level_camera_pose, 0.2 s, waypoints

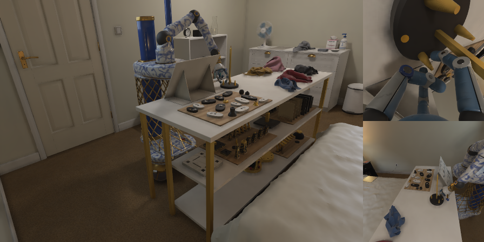R 302 446 1744, 17 81 -56, 22 -58 -78, 34, tips 0 29 102, 20 11 147, -20 11 146. Base. Camera 1249, -2 40 92, 100 5 0
R576611686517581444522442422034t500500500i500500500m500500500 B500500500

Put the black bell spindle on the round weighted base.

R574606689517582445522442422033t500500501i501500500
